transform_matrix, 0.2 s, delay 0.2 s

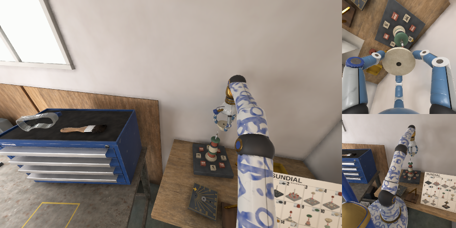R 653 -2 342, 7 -1 -100, 99 11 7, 68, tips 0 -42 146, 36 21 146, -36 20 146. Base. Camera 28 171 770, 82 19 -53, 23 -97 0
matrix: -0.111 0.992 0.067 0.653 0.994 0.111 -0.007 -0.002 -0.015 0.066 -0.998 0.342; gripper: 0.068; thumb: 0.000 -0.042 0.146; index: 0.036 0.021 0.146; middle: -0.036 0.020 0.146
base: 0.000 0.000 0.000

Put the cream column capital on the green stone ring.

matrix: -0.119 0.991 0.061 0.654 0.993 0.121 -0.017 0.014 -0.024 0.058 -0.998 0.329; gripper: 0.053; thumb: 0.000 -0.026 0.142; index: 0.016 0.008 0.140; middle: -0.014 0.008 0.139
